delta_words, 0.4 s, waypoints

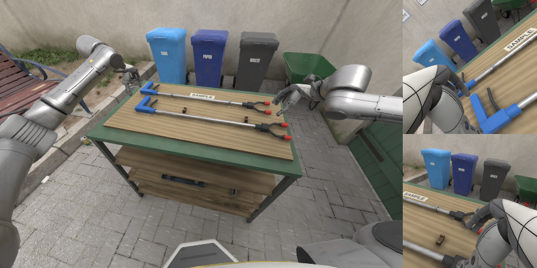R 325 366 505, -44 89 10, 22 0 97, 63, tips 12 11 134, 25 90 135, 7 91 135, -11 43 71. L -328 365 654, 0 100 1, -26 1 -97, 42, tips 12 -11 134, 16 -90 135, 6 -47 80, -11 -43 71. Base. Camera 1372, 0 73 69, 100 0 0

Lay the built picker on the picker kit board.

done
